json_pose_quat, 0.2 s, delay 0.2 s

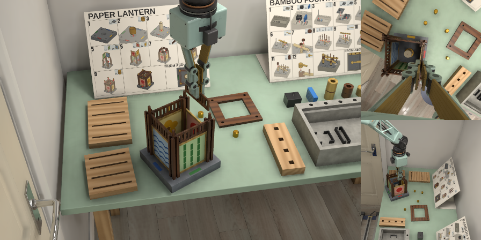R 580 -417 258, 0 0 -100, -90 -43 0, 4. Base. Camera 774 563 1019, -11 -74 -66, -99 16 -1
{"arm": {"position": [0.580, -0.417, 0.258], "rotation": [0.002, 0.846, -0.533, -0.001], "gripper": 0.004}, "base": [0.000, 0.000, 0.000]}

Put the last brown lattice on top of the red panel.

{"arm": {"position": [0.579, -0.418, 0.235], "gripper": 0.000}}
